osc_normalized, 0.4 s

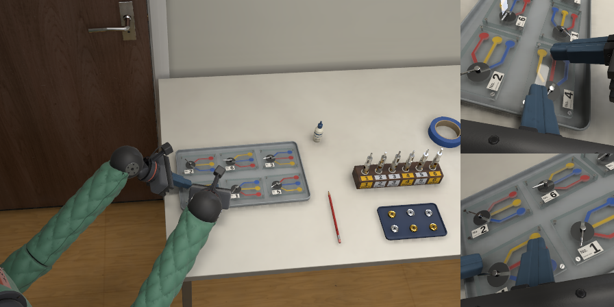R 778 35 29, 63 44 -64, 58 -82 0, 0. L 728 99 33, 63 -43 -65, -56 -83 0, 0. Camera 69 -636 1405, 47 41 -78, 70 -71 4

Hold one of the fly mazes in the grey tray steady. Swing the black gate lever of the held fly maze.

[-0.002, -0.001, 0.000, 0.000, 0.000, 0.000, 1.00, -0.079, -0.079, -0.002, 0.000, 0.000, 0.000, 0.99]
